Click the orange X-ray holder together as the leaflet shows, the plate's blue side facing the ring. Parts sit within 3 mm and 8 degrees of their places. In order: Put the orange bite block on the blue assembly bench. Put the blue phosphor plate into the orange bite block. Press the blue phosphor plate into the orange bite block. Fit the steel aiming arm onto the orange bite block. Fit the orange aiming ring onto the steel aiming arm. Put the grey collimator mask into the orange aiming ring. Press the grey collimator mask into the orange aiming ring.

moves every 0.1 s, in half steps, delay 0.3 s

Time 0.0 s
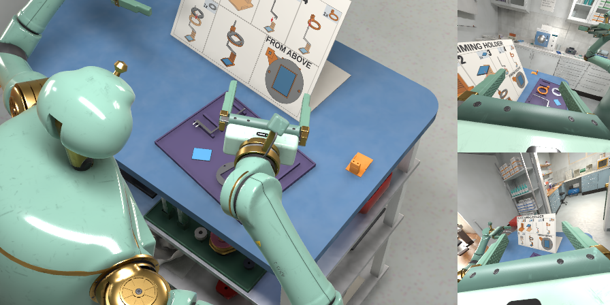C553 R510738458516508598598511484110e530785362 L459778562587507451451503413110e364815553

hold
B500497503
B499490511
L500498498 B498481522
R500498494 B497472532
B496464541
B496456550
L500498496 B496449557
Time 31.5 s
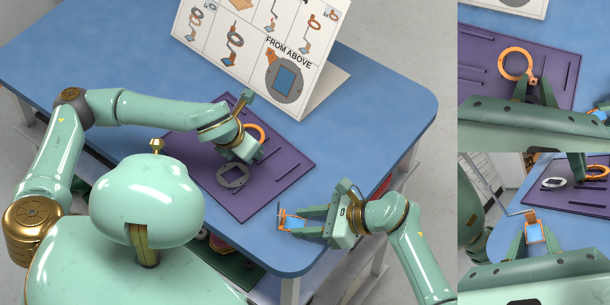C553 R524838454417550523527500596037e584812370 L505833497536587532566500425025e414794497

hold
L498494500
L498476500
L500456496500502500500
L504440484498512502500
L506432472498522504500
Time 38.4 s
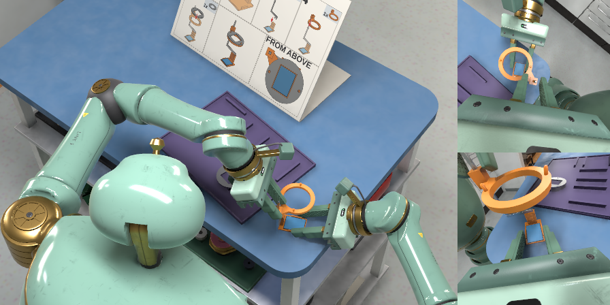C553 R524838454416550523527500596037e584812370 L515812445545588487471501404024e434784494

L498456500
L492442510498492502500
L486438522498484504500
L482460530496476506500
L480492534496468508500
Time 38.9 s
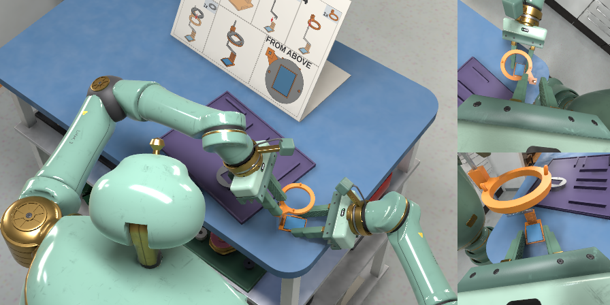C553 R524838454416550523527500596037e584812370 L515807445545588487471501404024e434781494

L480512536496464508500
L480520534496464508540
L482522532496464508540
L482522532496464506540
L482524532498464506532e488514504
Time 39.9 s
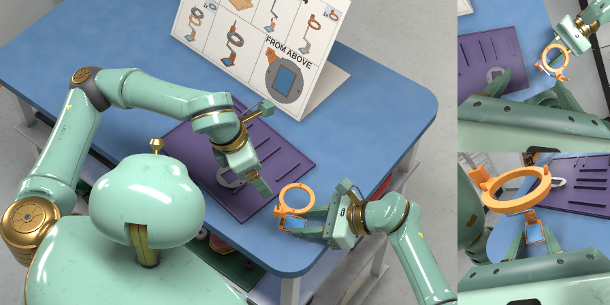C553 R524838454417550523527500596037e584812370 L506807463537593505529494405089e426777496

L482522532500464500500
L482522532500464500500
L482524532500464498500
L482526530500462498500
L482526528502462498500
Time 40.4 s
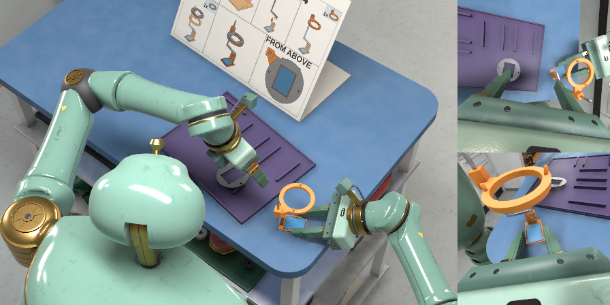C553 R524838454416550523527500596037e584812370 L502813472533593516560493420089e421780497

L482528528502464496500
L482534528502468496500
L482538528502474496500e480508502
L486536524502484498500e482506502
L490528516e482510502
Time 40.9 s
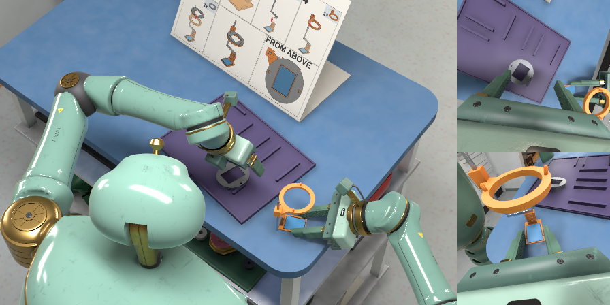C553 R524838454416550523527500596037e584812370 L497820480528592527583490446089e417784497

L494516508
L498504502
hold
hold
L500512498498500500492
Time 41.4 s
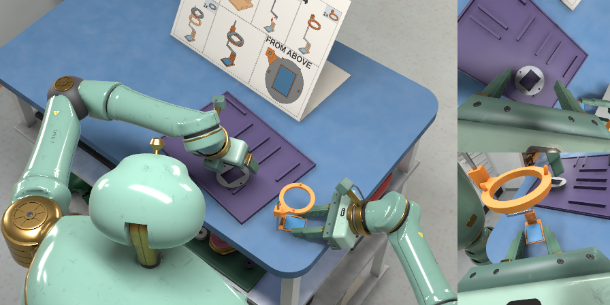C553 R524838454417550523527500596037e584812370 L494828486526591532589489457089e413786498

L498526500
L498532500500502500500
L498530500e494512500
L500524498e496502500
L500514498e498496500
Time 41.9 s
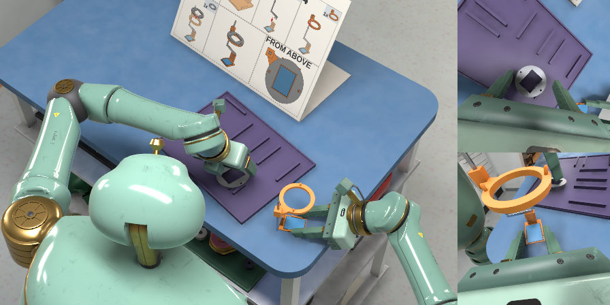C553 R524838454416550523527500596037e584812370 L494832486526591531589489456081e413788498

L500506498e496496502
hold
R500498500 L500506498498500500500
L500506498498500500479
hold
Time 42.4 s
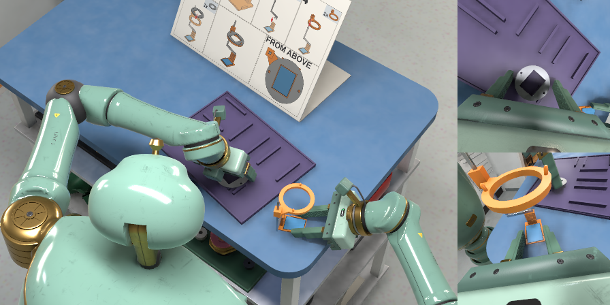C553 R524838454416550523527500596037e584812370 L494836486526591531589490456081e412789498

L500504498498500498500
hold
L500492500
L502472498
L506448494500506498500
L510434488500516502500
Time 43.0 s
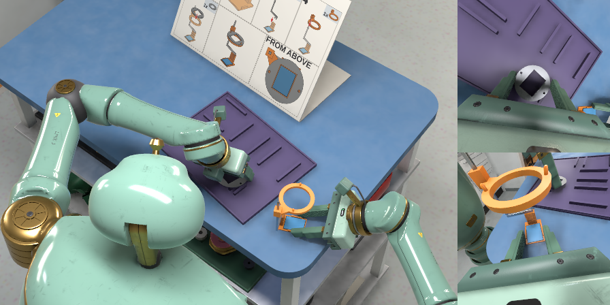C553 R524838454417550523527500596037e584812370 L494836486526591531589490456070e412789498

L518430482502526502500
L524436476502532502500
L528442470504536502500
L532446466504536502500
L534448464504536502500
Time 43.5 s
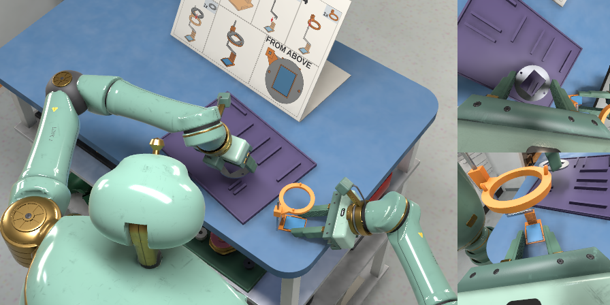C553 R524838454416550523527500596037e584812370 L496823483529591528584490446070e414781498

L536450464504536500500
L536450464506536500500
L536452464506536500500
L538454464506536498500
L540460460506536498500
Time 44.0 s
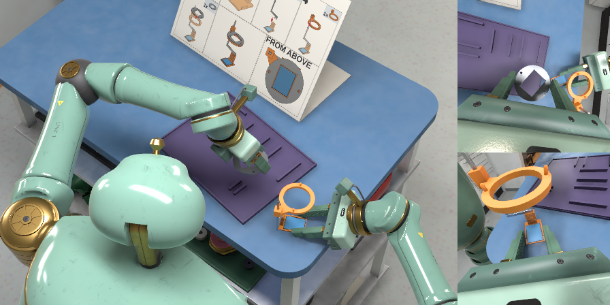C553 R524838454416550523527500596037e584812370 L505809475535591521561495421070e421772496

L546474456506532498500
L556488450506528498500
L554510454504520498500
L540536466502510498500
L522546480
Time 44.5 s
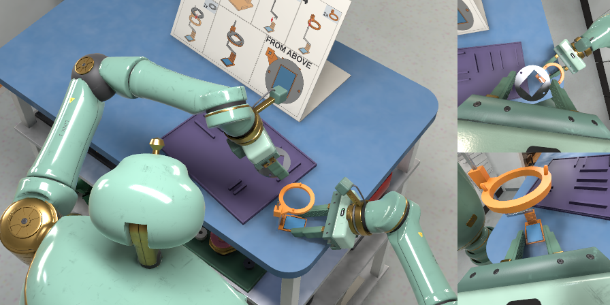C553 R524838454417550523527500596037e584812370 L515799465540590514533500406070e431765492

L508540492
L502528498
L498512500
hold
hold
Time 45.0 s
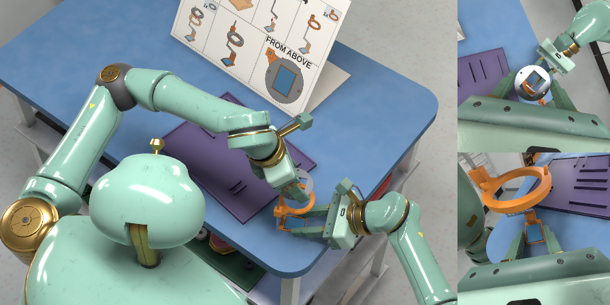C553 R524838454416550523527500596037e584812370 L525807457542590512523502403070e441769489

hold
L500500498
L502502494498500500500
L502504492496500498500
L502504492
L502506492496500498500
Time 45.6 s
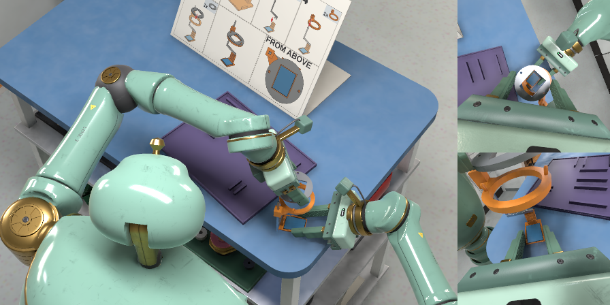C553 R524838454416550523527500596037e584812370 L525808457543590512523502403070e441770490

L504506492
L504506492496500500500
L502508494496500500500
L500508496
L498508500
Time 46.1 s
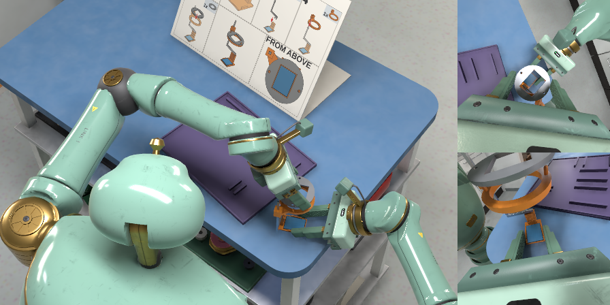C553 R524838454417550523527500596037e584812370 L526810455544590509523498403070e441773490

L498508500
L500508498
L500506498
hold
L498500500
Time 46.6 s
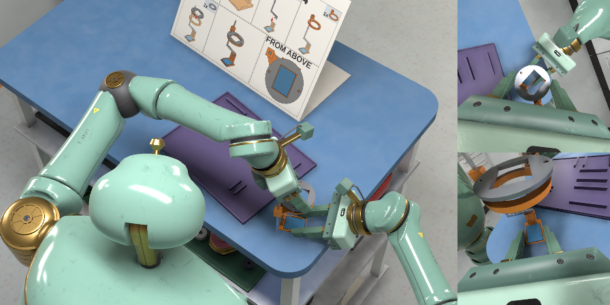C553 R524838454417550523527500596037e584812370 L526812454544590507523496403070e441775490

hold
hold
L500498500500500500510
L500498498500500500509
hold
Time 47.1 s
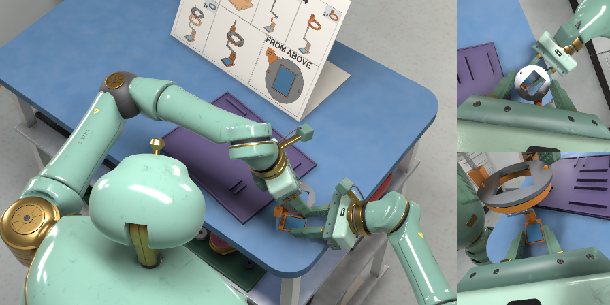C553 R524838454417550523527500596037e584812370 L526813454544590507523496403070e441775490

hold
L500494500504500500500
L502486500508500500500
L502486500510500500500
L500492498
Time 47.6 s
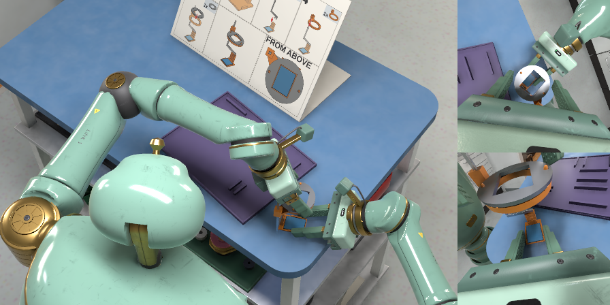C553 R524838454416550523527500596037e584812370 L526813454544590507523496403079e442775490

hold
hold
L498500500500500500473
hold
hold
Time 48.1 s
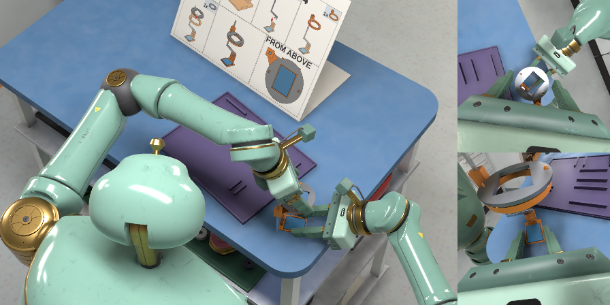C553 R524838454417550523527500596037e584812370 L527811454544589512523501403079e443772489

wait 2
L500504498
L500510498
L500514500
L498514500
L498520500
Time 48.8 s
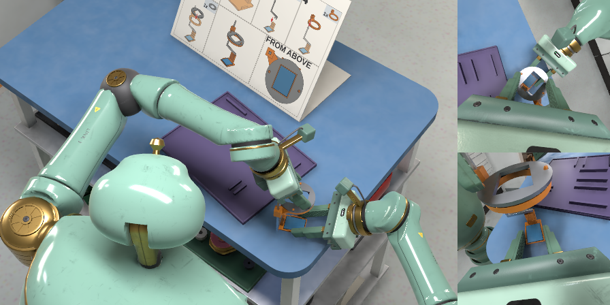C553 R524838454417550523527500596037e584812370 L526812454544589512523501403052e443772489

L498524500
L498524500
hold
L498512500
L498502500
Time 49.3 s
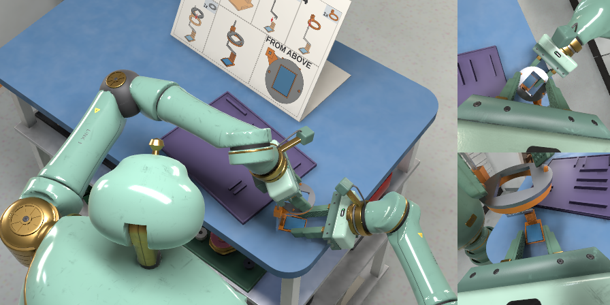C553 R524838454417550524527500596037e584812370 L527813454545588512523502403052e442773489

L500490500
L500482500
L498484498
L498492498
hold
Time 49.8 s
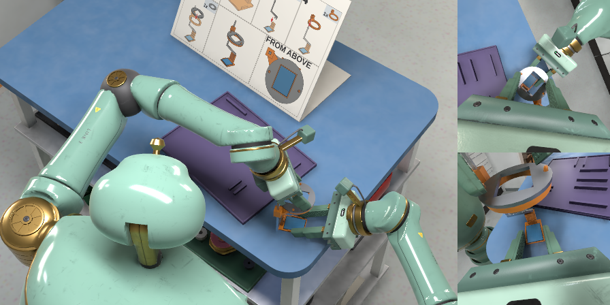C553 R524838454416550523527500596037e584812370 L527811454544589512523501403052e443773489

hold
L500482498
R498500500500500500523 L498460498
L496436498
R500500498 L490422498500500500528
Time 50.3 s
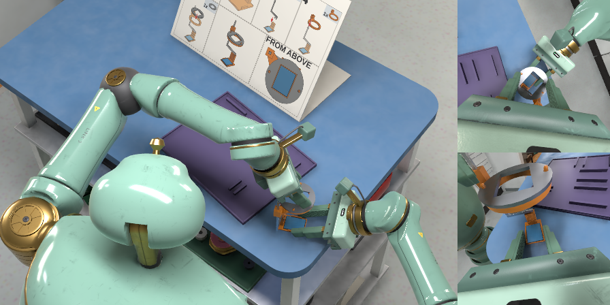C553 R524838454416550523527500596037e584812370 L526810454544589512523501403052e443771489

L470426490
L446442482e470474506
L438460480e466484510
R500498500 L442476482
R514490496 L454486486
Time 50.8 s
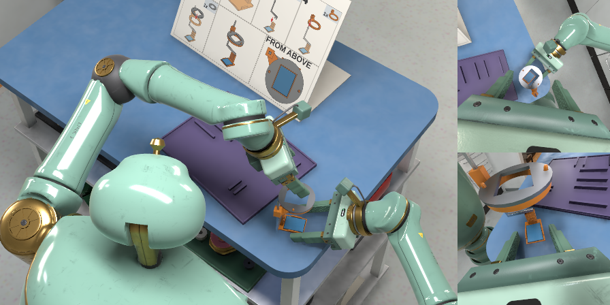C553 R524838454416550523527500596060e584812370 L522793453544589512523502403080e441761487

R530480490 L468492490
R548470486 L482496494
R558464482500500500520
R558464482
R550468484
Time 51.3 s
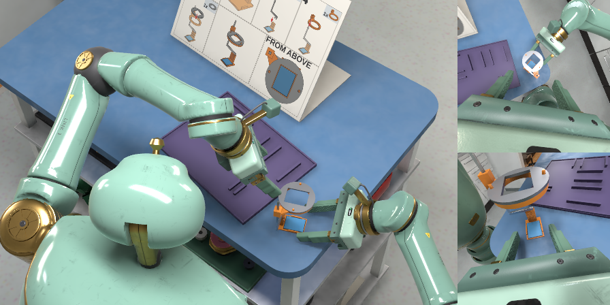C553 R528836453417550523527500596060e585811369 L510788449544589512523502403080e433758489

R536476488
R524484492
R512490496
hold
hold
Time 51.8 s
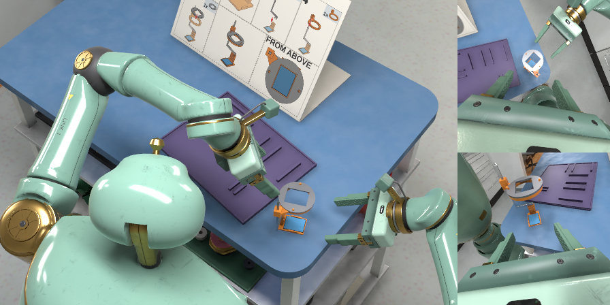C553 R542828449417550524527500596080e588805364 L510788449544589512523502403080e433758490

hold
hold
hold
hold
hold
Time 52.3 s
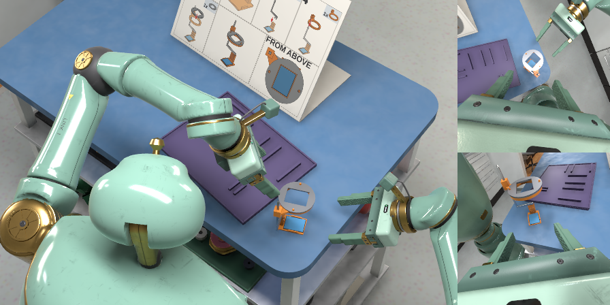C553 R543827449417550523527500596080e588804363 L510788449544589512523502403080e433758490

hold
hold
hold
hold
hold
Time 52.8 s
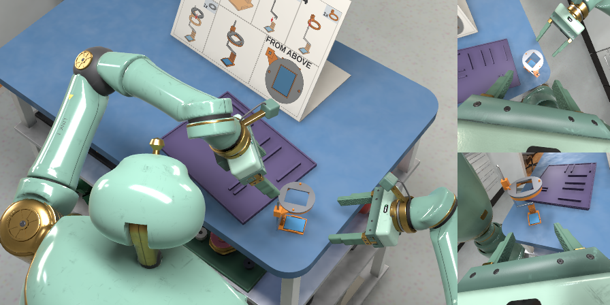C553 R543827449417550523527500596080e588804363 L510788449544589512523502403080e433758490

done
